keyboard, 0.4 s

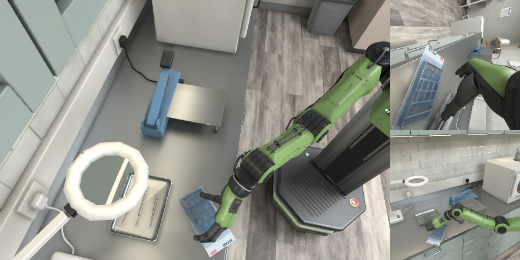R 43 769 196, -71 70 9, -1 12 -99, 96, tips 15 -12 123, 21 106 124, 4 106 125, -13 107 122. Camera 854, 2 85 53, 100 -2 0

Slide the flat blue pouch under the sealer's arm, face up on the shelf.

> a10 f27 w1
